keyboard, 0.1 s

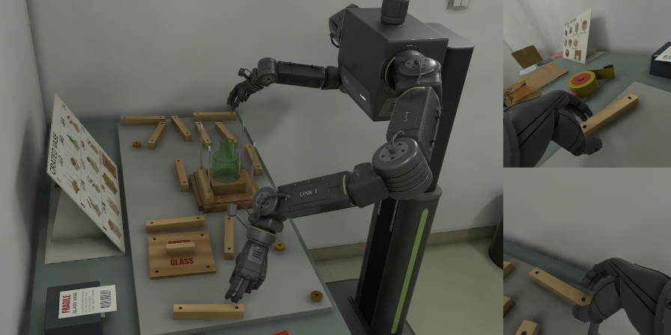R -25 871 1814, -46 86 -22, -25 12 96, 36, tips 13 15 104, 20 64 105, 5 64 105, -9 34 56, -18 33 50. L 2 871 898, -37 93 2, 3 -1 100, 36, tips 12 -15 105, 20 -63 106, 5 -64 106, -9 -34 56, -18 -32 50. Base. Camera 1788, 3 53 85, 100 -5 0

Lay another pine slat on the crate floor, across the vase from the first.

R> x1 L> d1 s2 q1
